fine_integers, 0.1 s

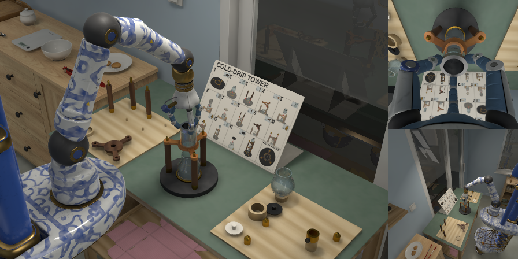R 488 -47 232, 5 -3 -100, 50 86 -1, 49, tips 0 -31 146, 29 16 146, -28 17 146. Base. Camera -562 -1105 1256, 59 57 -57, 69 -72 -1
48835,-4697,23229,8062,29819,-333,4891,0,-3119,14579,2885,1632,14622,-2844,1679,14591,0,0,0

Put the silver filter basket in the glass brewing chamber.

48790,-4684,23204,8058,29809,-341,4781,0,-3223,14581,2918,1653,14665,-2924,1673,14652,0,7,0
